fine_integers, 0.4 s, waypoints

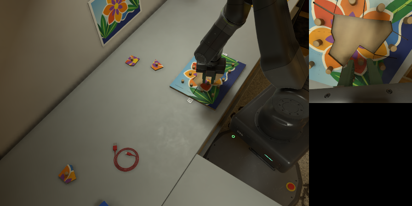R 85 -322 41, 0 0 -100, -67 74 0, 24. Base. Camera 653 114 937, -30 -47 -83, -77 63 -8
8498,-32224,4075,-11270,29296,-29,2403,0,0,0

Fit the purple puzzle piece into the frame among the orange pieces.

10283,-37086,6044,-13750,28296,-16,2459,-13,14,1
